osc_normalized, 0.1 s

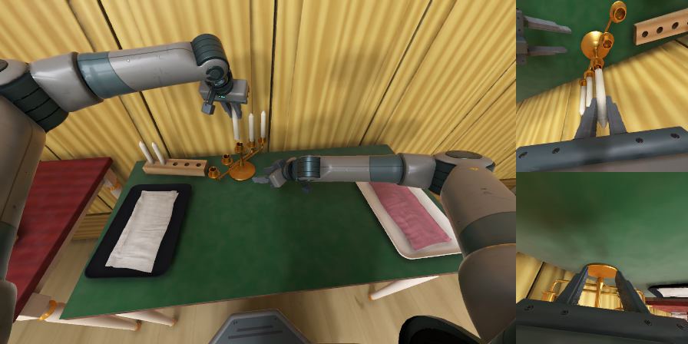R 660 -69 59, 55 50 -67, -67 74 0, 60. L 742 17 296, 55 -15 -82, 26 97 0, 18. Base. Camera 136 -8 640, 68 -6 -73, -9 -100 0

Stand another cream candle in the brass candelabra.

[0.000, 0.000, 0.000, 0.000, 0.000, 0.000, 0.06, 0.006, -0.004, -0.002, 0.000, 0.000, 0.000, 0.85, 0.000, 0.000, 0.000]
